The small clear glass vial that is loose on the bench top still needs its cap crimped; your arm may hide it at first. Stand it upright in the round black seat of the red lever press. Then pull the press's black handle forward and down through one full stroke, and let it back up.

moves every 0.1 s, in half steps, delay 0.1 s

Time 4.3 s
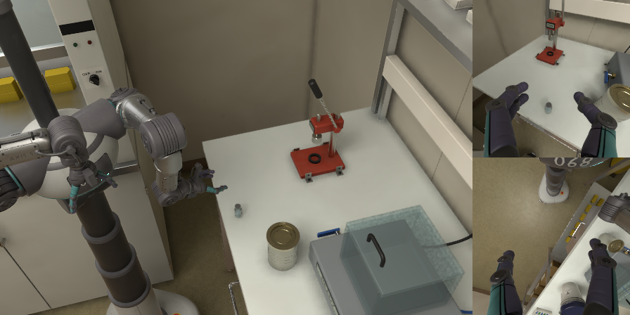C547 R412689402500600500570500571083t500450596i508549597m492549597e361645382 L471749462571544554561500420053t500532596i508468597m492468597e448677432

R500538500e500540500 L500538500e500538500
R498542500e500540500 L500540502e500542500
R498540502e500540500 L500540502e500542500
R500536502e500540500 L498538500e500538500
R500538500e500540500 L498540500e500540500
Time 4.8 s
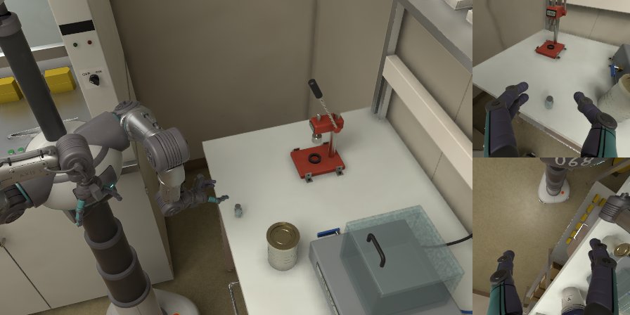C547 R412699402500600500570500571083t500450596i508549597m492549597e361656382 L471760462571544554561500420053t500532596i508468597m492468597e448687432

R500540500e500540500 L500538500e500540500
R500540500e500540500 L500538500e500540500
R500540500e500540500 L500540500e500540500
R500538500e500540500 L500540500e500540500
R500536500e500540502 L500536500e500538500
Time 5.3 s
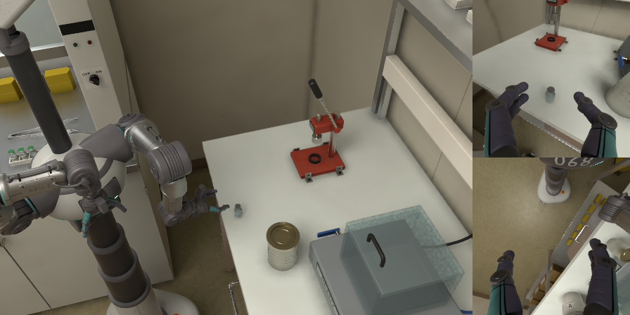C547 R412710402500600500570500571083t500450596i508549597m492549597e361667382 L471771462571544554561500420053t500532596i508468597m492468597e448698432

R500540502e500540500 L500540500e500540500
R500540502e500540500 L500540502e500540500
R500540500e500540500 L500540502e500540500
R498538500e498540500 L500538500e500540500
R498534500e498540500 L500534500e500536502
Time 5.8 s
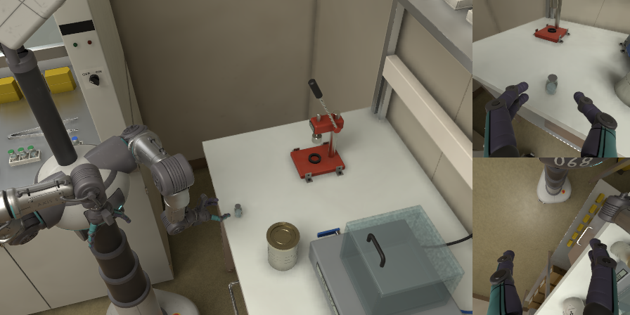C547 R412721402500600500570500571083t500450596i508549597m492549597e361678382 L471782462571544554561500420053t500532596i508468597m492468597e448709432

R500528500e500538502 L500528500e498528504
R500518500e500528502 L500518500e498520504
R500508500e500514502 L498508500
hold
hold
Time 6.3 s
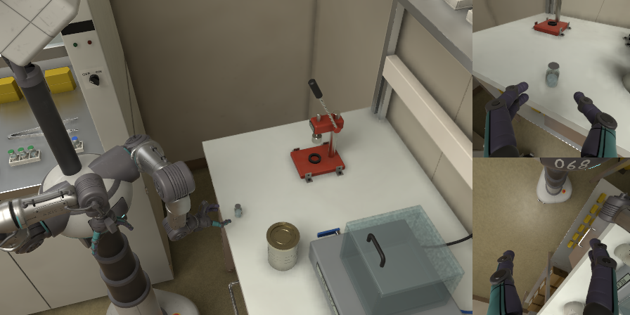C547 R412726402500600500570500571083t500450596i508549597m492549597e360684382 L471787462571544554561500420053t500532596i508468597m492468597e448713433

L504504502500500498500t500499500
L517518512505500495500t500495500i500503500m500503500
L532530520507500489500t500494500i500505500m500505500
L541532527510500485500t500496500
L544524532512500485500t500497500i500505500m500505500
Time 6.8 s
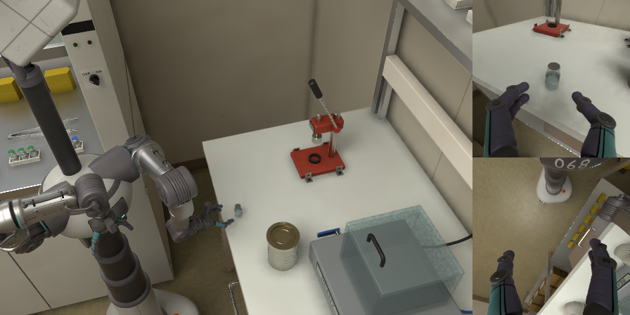C547 R412726402500600500570500571083t500450596i508549597m492549597e360684382 L476791465574538556561500420046t500528596i508471597m492471597e451722432

L537514529510500487500t500497500i500505500m500505500
L525506521507500491500t500496500i500505500m500505500
L513502510t500495500i500505500m500505500
Lt500495500i500505500m500505500
Lt500495500i500505500m500505500
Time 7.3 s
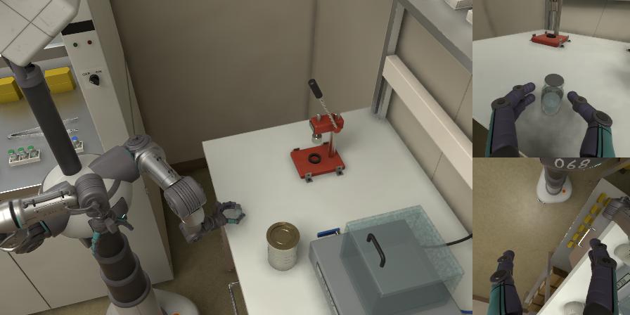C547 R412726402500600500570500571083t500450596i508549597m492549597e360684382 L483794470576528558561500420034t500523596i508478597m492478597e453728433

Lt500495500i500505500m500505500
Lt500495500i500505500m500505500
Lt500495500i500506500m500506500
Lt500495500i500506500m500506500
Lt500495500i500506500m500506500
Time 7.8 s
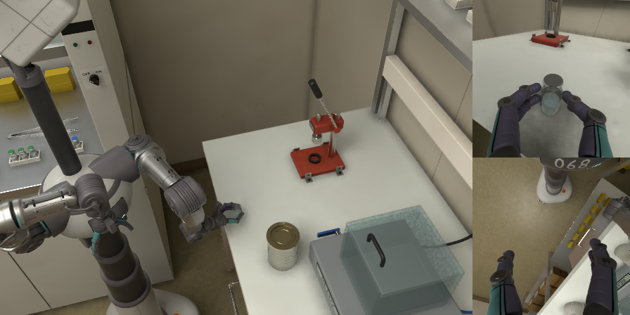C547 R412726402500600500570500571083t500450596i508549597m492549597e360684382 L483794470576528558561500420021t500517596i508484597m492484597e453728433

Lt500498499i500502499m500502499
Lt500493497i500505498m500505498
Lt500487494i500508496m500509496
Lt500484494i500511496m500512496
L500496502
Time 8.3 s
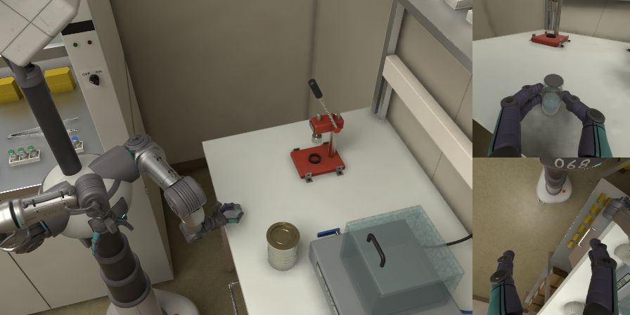C547 R412727402500600500570500571083t500450596i508549597m492549597e360684382 L483794470576528558561500420018t500515596i508486597m492485597e453727433

L503478504t500486495
L509460509m500512496
L525450525500504500500
L545450544500508500500
R500500502 L561468558500510498500
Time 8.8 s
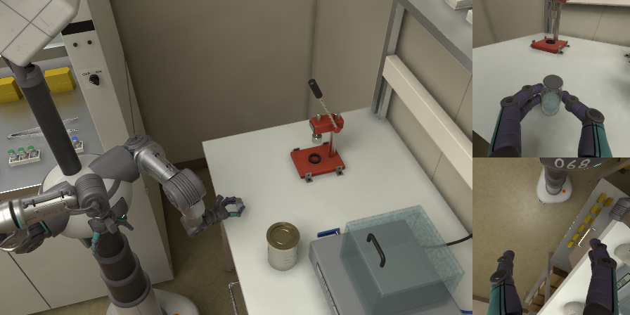C547 R412727402500600500570500571083t500450596i508549597m492549597e360684382 L487785474578528557559500419018t500515596i508486596m492485597e455718436

L570490565500512498500
L574500570500514500500
L574500570500514500500
L574500570500514500500
L574500570500514500500
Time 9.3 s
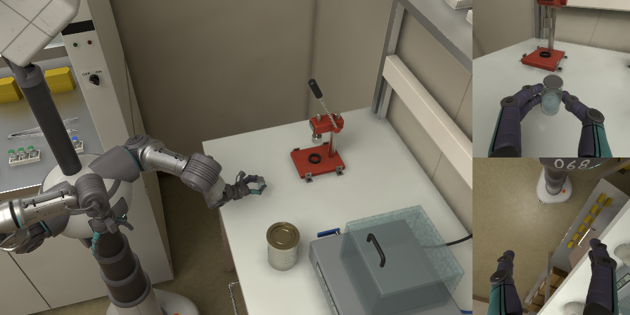C547 R412727402500600500570500571083t500450596i508549597m492549597e360684382 L506782492584527547549500413018t500515596i508486596m492485597e467721450

L572500570500514500500e535518561
L572500570500514500500e529522558
L574500570500514500500
L574500568500512500500
L577502562500510500500
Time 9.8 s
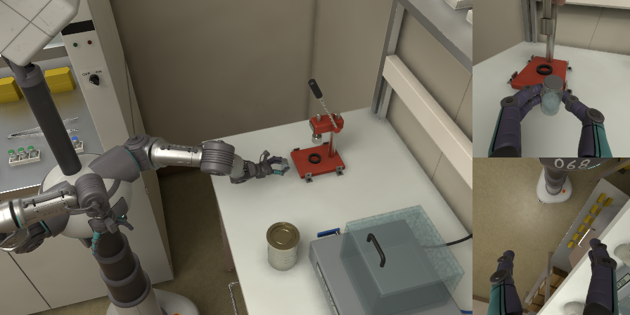C547 R412727402500600500570500571083t500450596i508549597m492549597e360684382 L527783511589527536538500407018t500515596i508486596m492485597e475726468

L579504557500508500500
L573504544500506500500
L563506530
L546504518
L531502510
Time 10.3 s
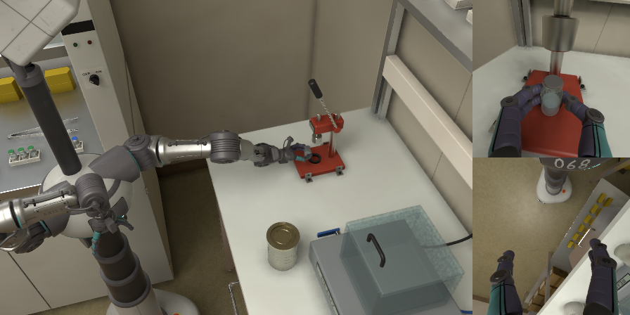C547 R412727403500600500570500571083t500450596i508549597m492549597e360684382 L546784523591528532533500406018t500515596i508486596m492485597e477735483

L516500504
hold
hold
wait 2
L502502498
L502506496
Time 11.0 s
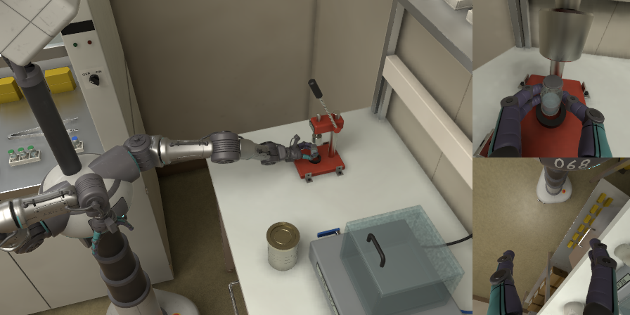C547 R412727402500600500570500571083t500450596i508549597m492549597e360684382 L549785524591527532533500406018t500515596i508486596m492485597e477737484

L502510498
L502512498
L500510500
L500510500
L500508500
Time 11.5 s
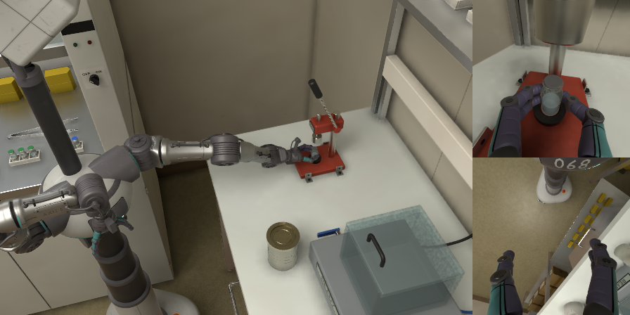C547 R412727402500600500570500571083t500450596i508549597m492549597e360684382 L549788524591527532533500406018t500515596i508486596m492485597e476740484

L500508500e499514496
hold
hold
hold
Lt500493498i500505499m500506498
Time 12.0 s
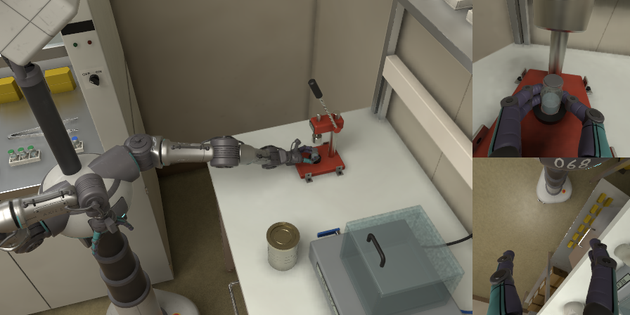C547 R412727402500600500570500571083t500450596i508549597m492549597e360683382 L549789524591527532533500406018t500515596i508486597m492485597e476742484

Lt500499500i500501500m500501500
Lt500501500i500499500m500499500
hold
Lt500501500i500499500m500499500
L498498500i500499500m500499500
Lt500505500i500495500m500495500
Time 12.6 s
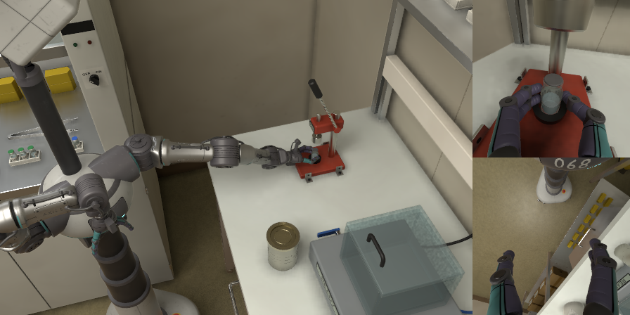C547 R412727402500600500570500571083t500450596i508549597m492549597e360683382 L549789524591527532533500406022t500517596i508484597m492484597e476741484

L496498498t500508500i500491500m500492500
L485500494t500509500i500491500m500491500
L467498490
L444494481m500497500
L429484475500502498500
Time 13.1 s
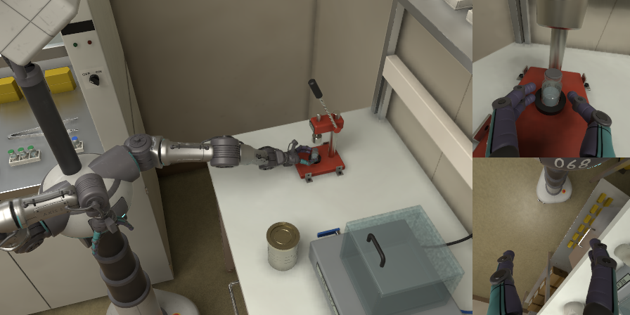C547 R412727403500600500570500571083t500450596i508549597m492549597e360683382 L544788522591527532533500406039t500526596i508476597m492475597e477736479

L435454473e496438455
L450424478500502498500
L472406482502504496500
L489398489502504496500
L497396490501504496500e472422482
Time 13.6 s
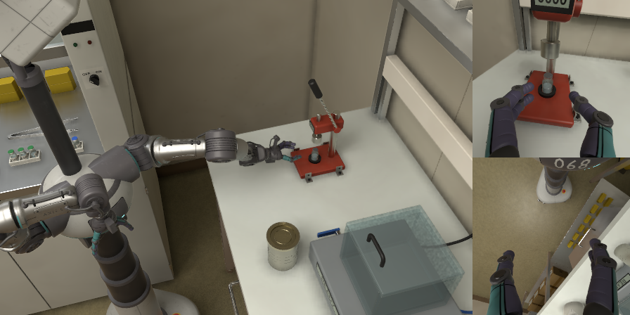C547 R412727402500600500570500571083t500450596i508549597m492549597e360684382 L531771516592525529530500405040t500527596i508475597m492475597e473716471

L497394490501504496500e466426482
L497394490502504496500e460428483
L497394490502504496500e455432490
L499394490501504494500e452434496
L499394490501504494500e450438500
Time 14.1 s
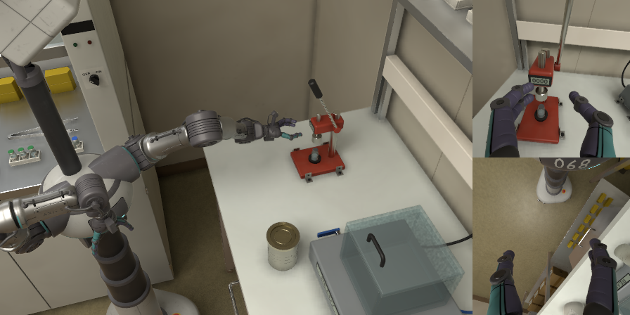C547 R412727402500600500570500571083t500450596i508549597m492549597e360684382 L531742513594521526526500404040t500527596i508475597m492475597e462697467

L499394492501504496500e447444503
L503396492501504496500
L511400495
L518410498500502498500
R500500500 L520432503
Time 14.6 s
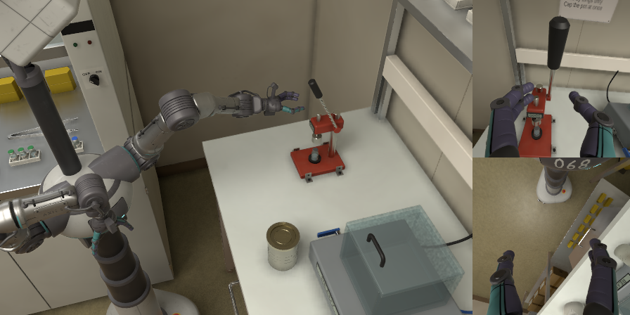C547 R412727402500600500570500571083t500450596i508549597m492549597e360684382 L532714511596518523524500403040t500527596i508475597m492475597e449684472

L518454504
L512476502
L504492501
hold
hold
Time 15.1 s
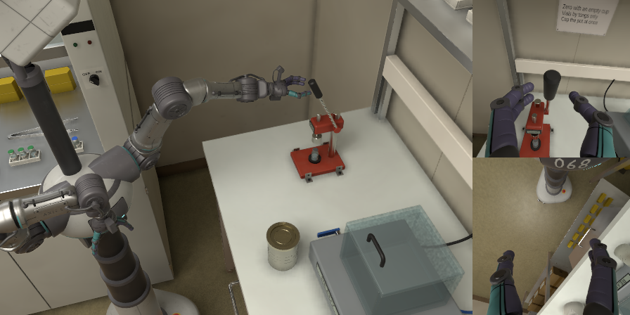C547 R412727402500600500570500571083t500450596i508549597m492549597e360684382 L535706511596517523523500403040t500527596i508475597m492475597e447682476

L518500504502498500500t500498500i500502500m500502500
L535500509t500495500i500505500m500506500
L543500510t500491500i500509500m500509500
L541500509t500489500i500511500m500511500
L533498508t500488500i500512500m500512500
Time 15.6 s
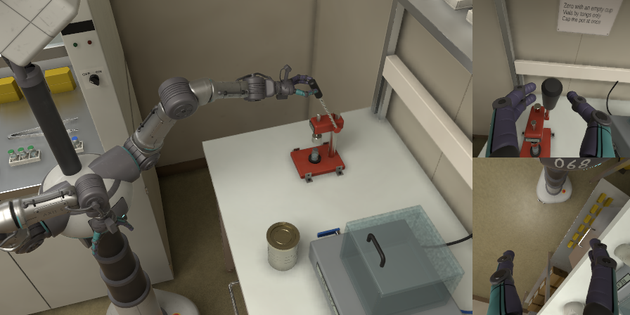C547 R412727402500600500570500571083t500450596i508549597m492549597e360684382 L543706513596517524524501403030t500521596i508480597m492480597e453686481

L524498505i500507500m500507500
L516498504t500491497i500507498m500508498
L510500503t500498500i500502500m500502500
L504500502t500498500i500502500m500502500
L500500502t500492497i500507498m500507498
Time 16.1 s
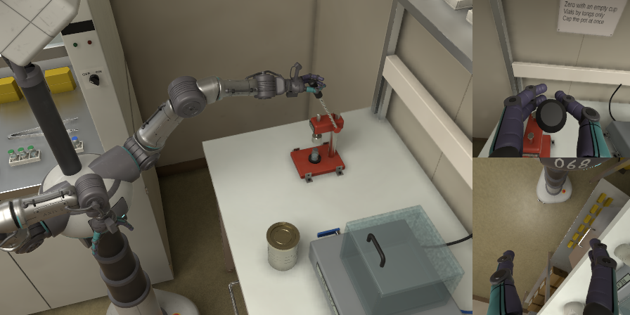C547 R412727402500600500570500571083t500450596i508549597m492549597e360684382 L548706514596517524524500403008t500510595i508490597m492491597e456689484

L498498502t500500501i500501500m500501500
L498498504t500496499i500504499m500504499
Lt500503502i500499501m500498501
L496502501
L482508498500500498500
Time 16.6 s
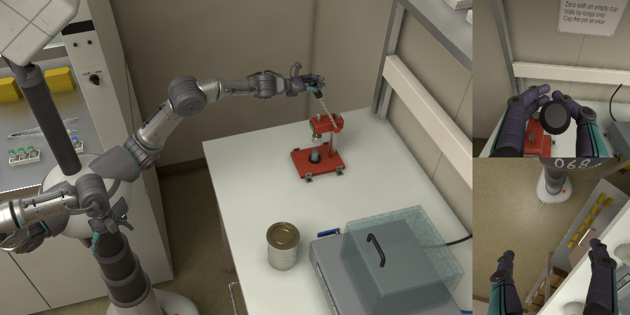C547 R412727402500600500570500571083t500450596i508549597m492549597e360684382 L548706515596517524524500403002t500507596i508493596m492493596e456688485

L463516493e490490452
L441530488501500496500
L425544484501500494500t500499499
L421554486501500492500
L425564488503500492500
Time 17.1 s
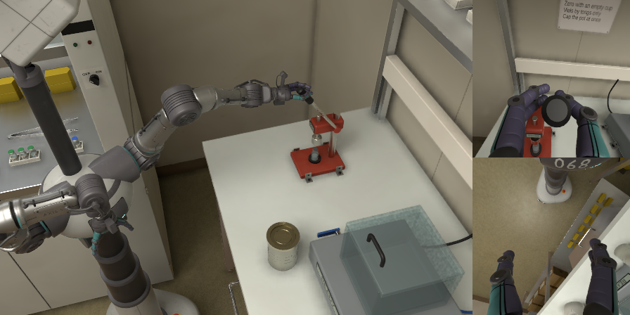C547 R412727402500600500570500571083t500450596i508549597m492549597e360684382 L534714512596513523524500403006t500510597i508493597m492492597e452687469

L431572489503500492500t500497499
L439578490501500492500e524528473
L448586493501500494500t500495498e538538485
L456592494501500494500t500494498e547546498
L464592497501500494500e551556509
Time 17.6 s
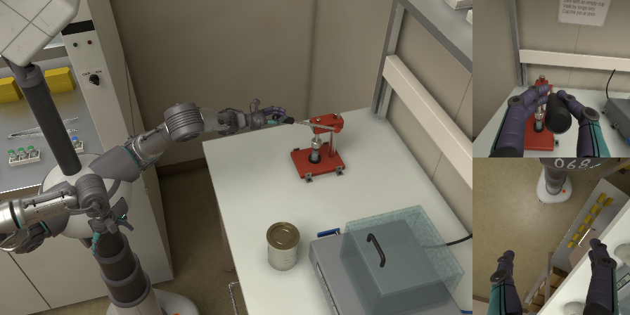C547 R412727402500600500570500571083t500450596i508549597m492549597e360684382 L518734509597506524524501403008t500512597i508493597m492492597e459695463

L474590499501500494500t500493498
L484572498501500496500
L492552499501500496500t500495498
L498536500
L500526502
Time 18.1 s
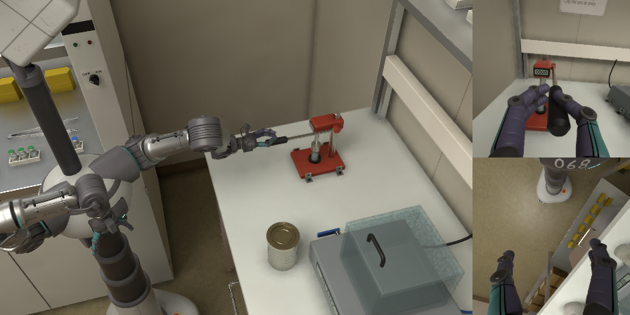C547 R412727402500600500570500571083t500450596i508549597m492549597e360684382 L513752508597500524524500403003t500507595i508493597m492492597e469707466

L500514502
hold
L500508502500500502500t500499500
hold
L500504500
L502480500499500504500t500499500
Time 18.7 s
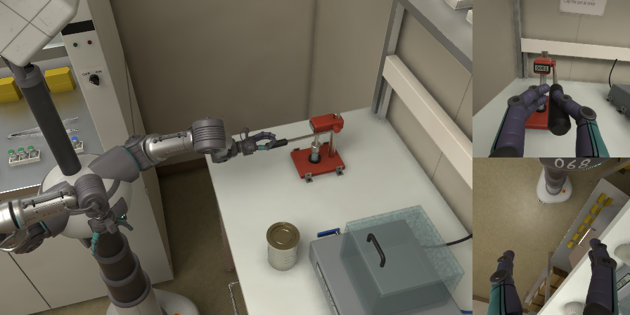C547 R412727402500600500570500571083t500450596i508549597m492549597e360684382 L513754508597499524524500403003t500506595i508493597m492492597e469708467

L506450501499500506500t500501500
L516420502499502508500e454438478
L526402505497502508500e444434481
L537398509497500508500e443438491
L547402510499498508500t500501501e449448504
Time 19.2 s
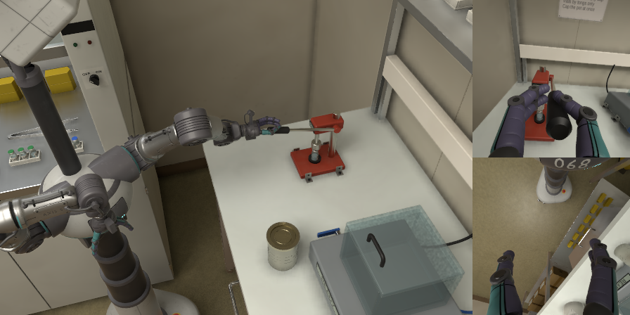C547 R412727402500600500570500571083t500450596i508549597m492549597e360684382 L518733509597506523523500403004t500508596i508493597m492492597e457693463

L557408511499500508500e464462516
L565416514497500510500e478474529
L574426518497500510500
L579434516499500508500
L573450515499500506500t500500499
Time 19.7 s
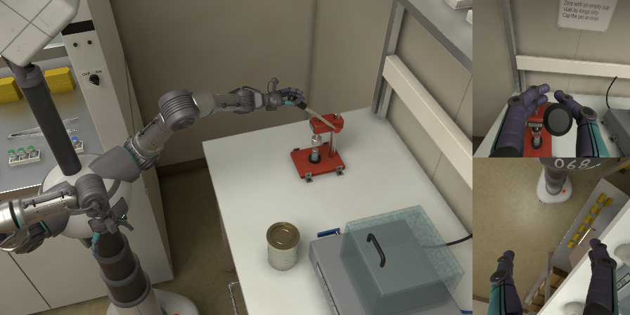C547 R412727402500600500570500571083t500450596i508549597m492549597e360684382 L537712513596514523523500403005t500509597i508493597m492492597e453686473

L559466514499500504500
L541478509499500504500t500499499
L526486505
L512494504
hold
